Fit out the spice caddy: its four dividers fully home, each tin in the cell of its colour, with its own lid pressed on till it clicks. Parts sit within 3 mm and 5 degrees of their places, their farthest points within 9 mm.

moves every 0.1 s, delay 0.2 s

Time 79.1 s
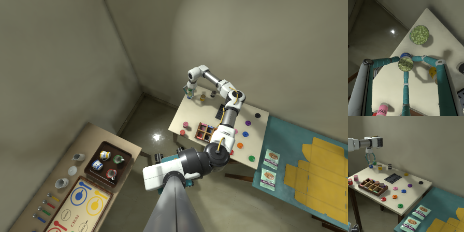C569 R535769410500600499596500472043t500472699i524514700m476514699e587672342

R504489490t500511497i483491495m515491495
R508481479t500513496i482490494m517490495
R516476462
R523477447t500512497
R527481438
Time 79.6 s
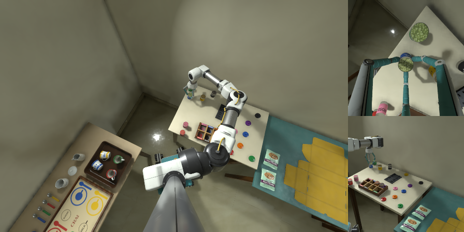C569 R536767408500600499596500472040t500474698i522513699m477513699e591670341

R528484435
R528487434
R529488433e544484455
R529489433
R528488433
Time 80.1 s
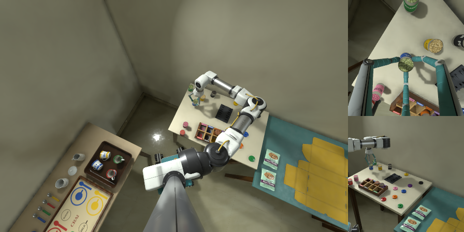C569 R547760384500600500596500472039t500474698i522513699m477513699e611665326

R528489433
R528489433
R529488434
R528488434m518491495
R528490433
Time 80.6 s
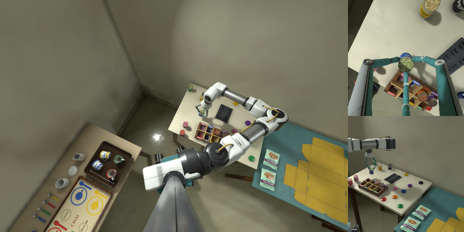C569 R559756357500600500596500472039t500474698i522513699m477513699e627658305

R527492435
R524498444e515479440
R518503458e509486454
R510504475
R503502488
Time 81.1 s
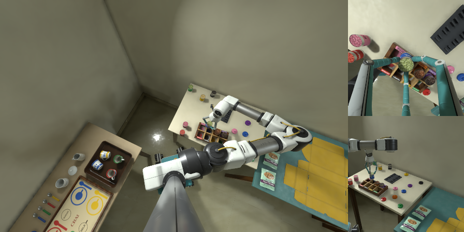C569 R571753331500600500596500472039t500474698i522513699m477514699e637649280

R500500496
hold
hold
hold
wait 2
R499499500
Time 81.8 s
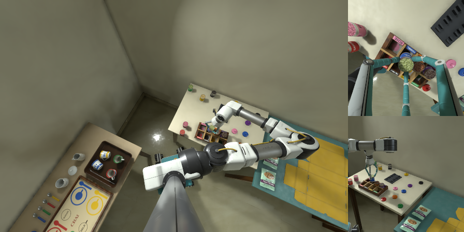C569 R574754324500600499596500472039t500474698i522513699m477514699e638647273

hold
hold
Ri482491494
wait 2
R499505499501500500500
R500512499
R500522498
R500527499
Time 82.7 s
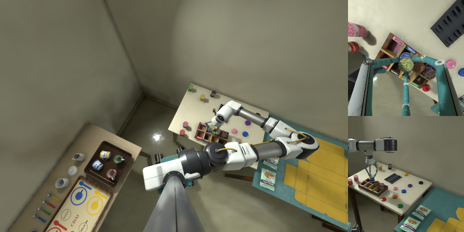C569 R574754325500600499596500472039t500474698i522513699m477514699e638647274

R499527499
R499523499
R499516499
R498510498
R499504499
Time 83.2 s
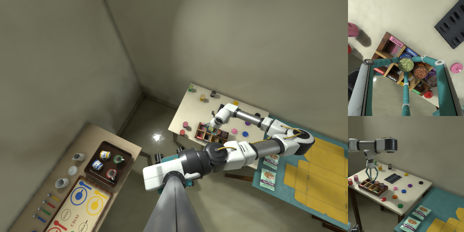C569 R574764325500600500596500472039t500474698i522513699m477514699e637649278

R499501499
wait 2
R500501499t500505499i491496498m509495498
R500502499t500501500i500500501m500500501
Rt500499500i501500500m499501500
R499500499t500499500i501501500m499501500
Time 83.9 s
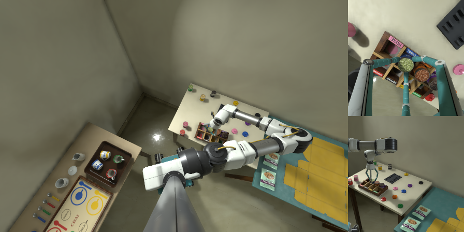C569 R574767325500600500596500472039t500474698i522513699m477514699e637650280

R499497499t500498500i501501499m499501499
R499493499t500497500i502501500m498501500
R499486499t500491501i508504500m493503500
R497480499i507504500
R486477502i505503500
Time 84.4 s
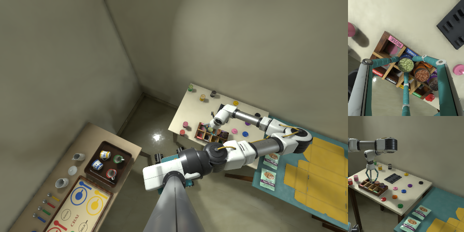C569 R574768325500600500596500472045t500472698i525514699m475515699e637650280

R472478505m498501500
R457483510
R446490513
R440495515
R438498515
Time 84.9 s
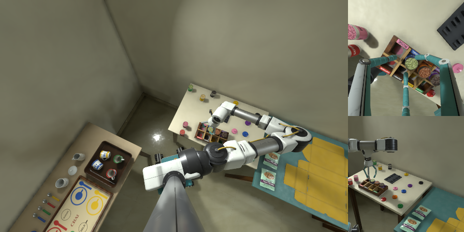C569 R569760326500600500596500472061t500463699i532518699m468518699e636651284

R438499515e468521564
R438501514
R439502514
R441504513
R451508511
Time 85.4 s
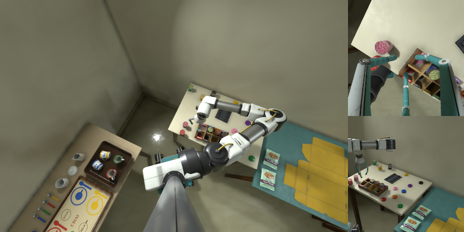C569 R542759333500600500596500472061t500463699i532518699m468518699e624661311

R463510507
R479509503
hold
hold
hold
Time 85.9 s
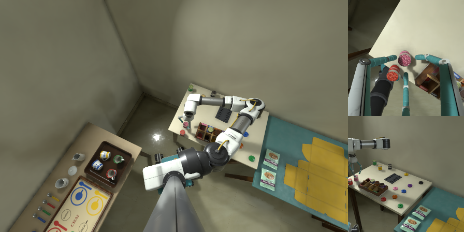C569 R525762337500600500596500472061t500463699i532518699m468518699e609668328

hold
hold
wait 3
R500505498t500505500i496498500m504498500
R500511497
R500516497t500505500i496498500m504498500
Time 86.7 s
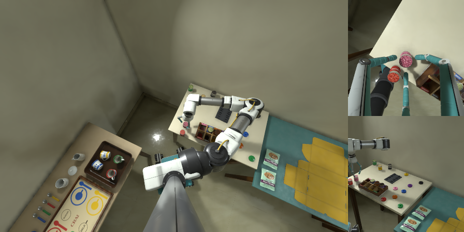C569 R523763337500600500596500472061t500463699i532518699m468518699e609669328

R499516497t500505500i496498500m504498500
R499513498t500505500i496498500m504498500
R499508499t500505500i496498500m504498500
R499505499t500505500i496498500m504498500
Rt500499500i500499500m504498500
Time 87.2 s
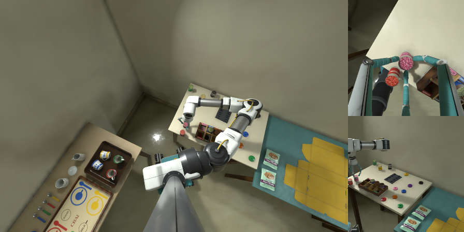C569 R523768337500600500596500472046t500472699i526515699m474515699e608671328

Rt500503499i496498499m503498499
R500497499t500509498i489494497m509494497
R504486498t500514496i483490495m515491495
R511474497t500514496i482489494m517490495
R526465494
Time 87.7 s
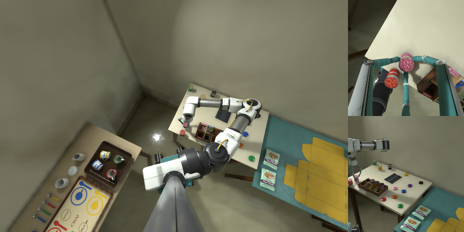C569 R523770337500600500596500472042t500474699i524514699m476514699e608672328

R541463490
R553466488
R559470486m517491495
R562476486
R561482486
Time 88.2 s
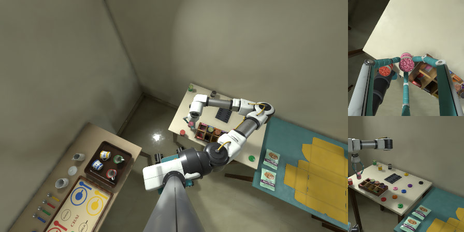C569 R533759335500600500596500472039t500476699i523514699m477513699e620663317

R551495488
R536506491
R519509495
R508506498
hold
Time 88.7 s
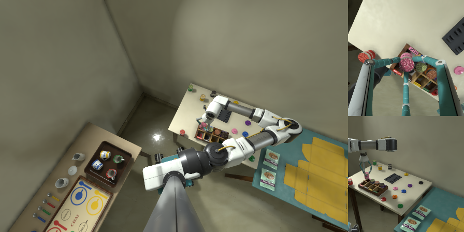C569 R558752330499600500596501472039t500476699i523514699m477514699e633653292

hold
hold
R497504499
R496511499
R496521499
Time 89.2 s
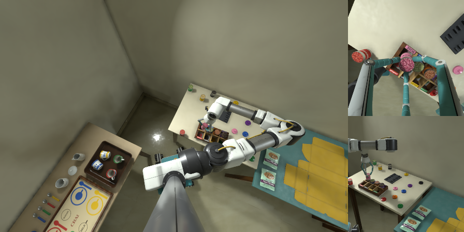C569 R561754330500600500596500472039t500476699i523514699m477514699e634653289

R498527499
R499528498
R499523499
R499516499
R499510499
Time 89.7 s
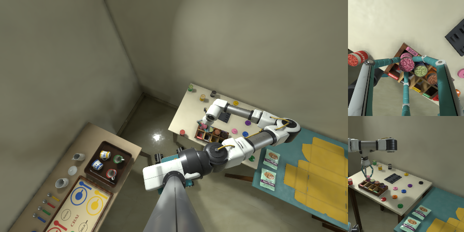C569 R560761330500600500596500472039t500476699i523514699m477514699e633655293

R499505498
hold
hold
R500501499t500509498i487492496m513493496
Rt500503499i495497499m504498499
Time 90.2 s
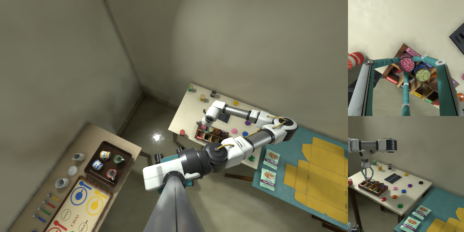C569 R560767330500600500596500472039t500476699i523514699m477514699e632657295

Rt500499500i501500500m499500500
R499499499t500499500i501501500m499501500
R499497499t500499500i501501500m499501500
R499493499t500498500i502501500m498501500
R499486499t500494500i505502500m495503500
R499480501t500491500i507504500m493504500
R496477513t500492500i505503500
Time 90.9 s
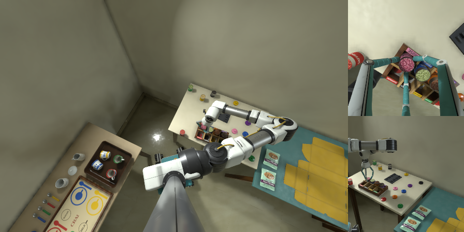C569 R560767330500600500596500472045t500473699i526515699m475515699e632657295

R493477528500501499500
R489483546
R487489558500502500500e484506535
R486494564
R486496566500502500500
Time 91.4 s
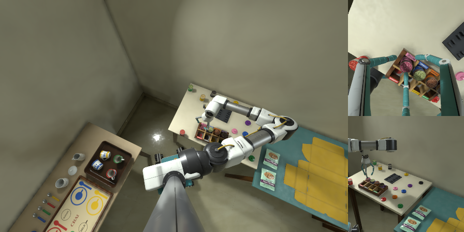C569 R558759338500600500596500472061t500463699i532519699m468519699e631657298

R486498565
R485499565501502500500
R486500565
R486500565501502500500e470507537
R486499565
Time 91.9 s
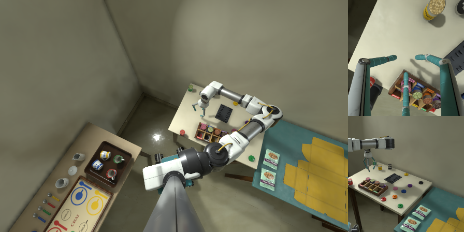C569 R553758365500600499595500469061t500463699i532519699m468519699e621661315

R486499566501502500500
R485499566
R486499565501502500500
R486499565
R486500565501502499500
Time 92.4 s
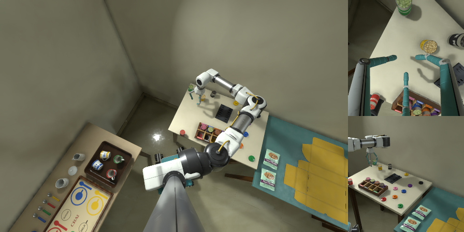C569 R547759393500600499594500467061t500463699i532519699m468519699e606664331

R486501565
R486503563502502499500
R489506552
R491509539
R495508521
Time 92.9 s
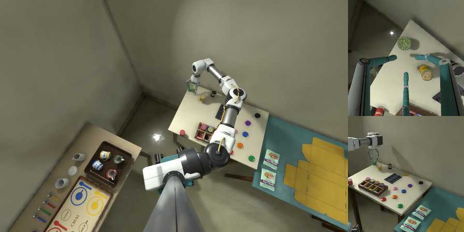C569 R542760421500600498594499465061t500463699i532519699m468519699e584668345

hold
R500500501
hold
hold
hold
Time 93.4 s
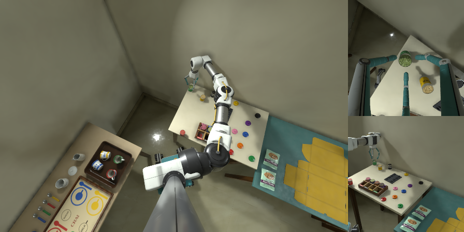C569 R540763431500600500593499464061t500463699i532519699m468519699e572670349

R498505499t500504500i496498500m503498500
R497512499500500501500
R497516499t500504500i496498500m503498500
R498516498t500504500i496497500m503498500
R499512498i496497500m504498500
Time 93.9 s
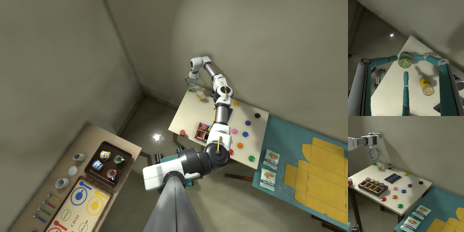C569 R540764432500600500593500464056t500466699i529517699m470517699e571671350

R499508498t500504500i496498500m503498500
R499504499t500504500i496498500m503498500
Rt500504500i496498500m503498500
Rt500504500i496498500m503498500
R500497496t500502500i496498499m504498499
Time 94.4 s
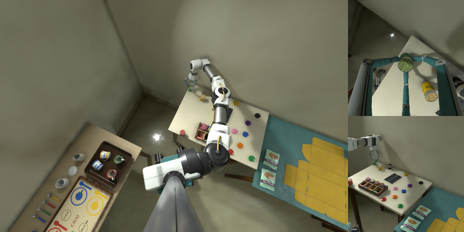C569 R539770432500600500593500464043t500472699i523514699m475515699e569674350

R503489489t500507498i490494497m510494497
R508481479t500512496i483490494m517490495
R516476464500501500500t500513496m517490495
R521476449
R525480440500502500500
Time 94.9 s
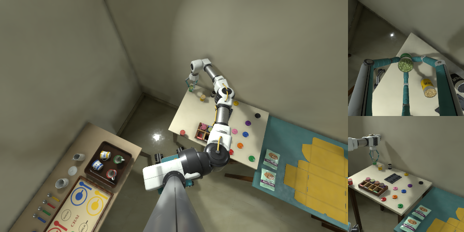C569 R541767428500600500593500464040t500474698i522513699m476514699e574672348

R526483436e563484465
R526485435
R526486434499501500500
R526487434
R527487435499502500500
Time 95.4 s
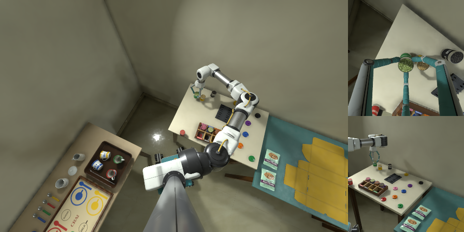C569 R550760407500600501593500462039t500474698i522513699m476514699e601665335

R527487435
R527487435
R526487435499501500500
R526487435
R526487436499502500500
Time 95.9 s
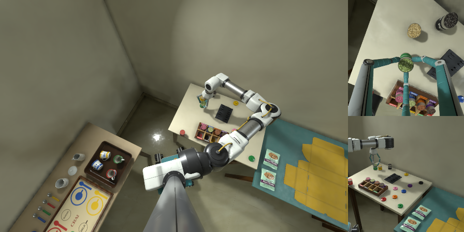C569 R563755377500600501592500461039t500474698i522513699m476514699e620660316

R526487436
R526488435
R526488435499501500500
R527487435e517481431
R527487436499501500500
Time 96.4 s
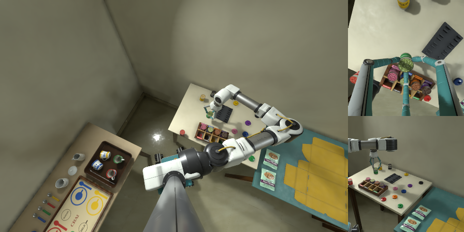C569 R574750351500600501591500459039t500474698i522513699m476514699e633653292

R526487436
R526488435499501500500
R526490435499502500500e496476418
R526494435e490476416
R526503437e484478423
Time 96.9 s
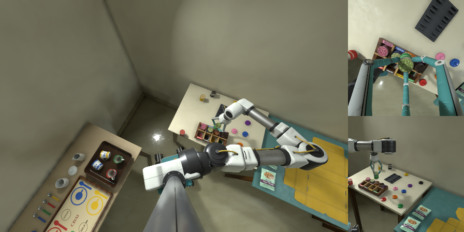C569 R585745324500600501591500458039t500474698i522513699m476514699e638644262

R524513442499501500500e483479433
R517524457
R510528473
R504523488
hold
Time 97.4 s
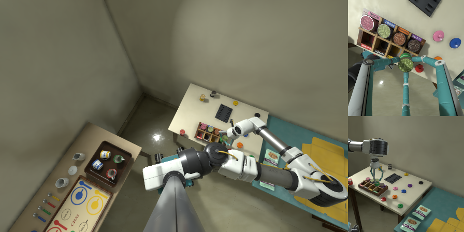C569 R596750302500600500590500456039t500474698i521513699m476514699e633636233

hold
hold
hold
hold
hold
R498499502
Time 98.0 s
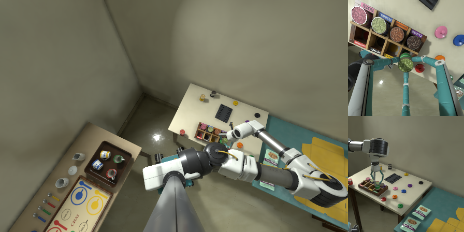C569 R597754299500600500590500456039t500474698i521513699m476514699e633635233

hold
hold
hold
Rt500511498i483490495
hold
hold
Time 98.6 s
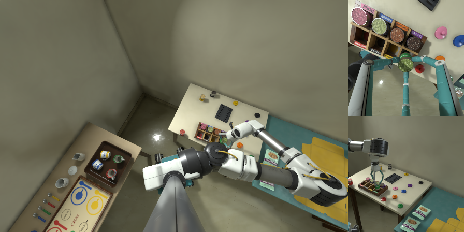C569 R596755300500600500590500456039t500474698i521513699m476514699e633636233

R499505500
R499512500501500500500
R499521500e504508510
R498527501e506511514
R498527501500500500500e506513517
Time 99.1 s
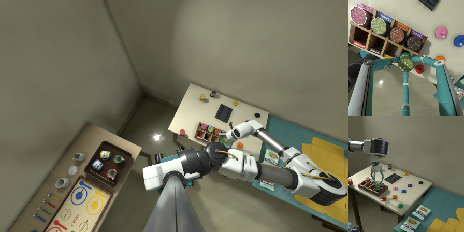C569 R597755300500600500590500456039t500474699i521513699m476514699e633636234

R499524501
R499516500
R499510499
hold
hold
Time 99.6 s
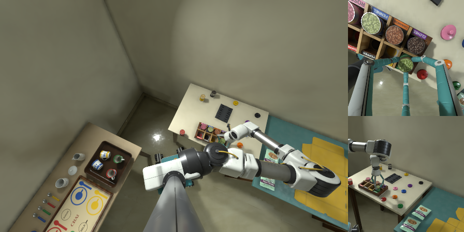C569 R596766300500600500590500456039t500474699i521513699m476514699e635640240

hold
R498501499t500506499i492495498m509495498
R498502500t500499500i500500501m500500501
R498501500i501500500m499500500
R499500500t500498500i501501500m499500500
R499497500t500497500i501501499m498501499
R499493499t500497500i502501499
